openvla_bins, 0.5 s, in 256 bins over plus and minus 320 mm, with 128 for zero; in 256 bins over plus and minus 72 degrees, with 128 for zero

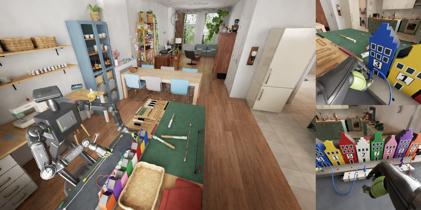R -425 427 1188, 43 46 78, 72 34 -60, 10, tips 15 29 124, 15 65 125, 7 44 74, -10 40 66, -21 39 60. L -208 364 1384, 43 90 -1, -80 38 -47, 0, tips 16 -38 124, 15 -60 126, 6 -45 63, -10 -43 56, -22 -42 50. Base. Camera 1077, -2 -86 -51

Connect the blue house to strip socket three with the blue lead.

128 128 128 128 128 128 26 128 128 128 128 128 128 128 128 128 128 128 128 128 128 128 128 131 129 129 128 128 0 128 128 128 128 128 128 128 128 128 128 128 128 128 128 128 128 128 128
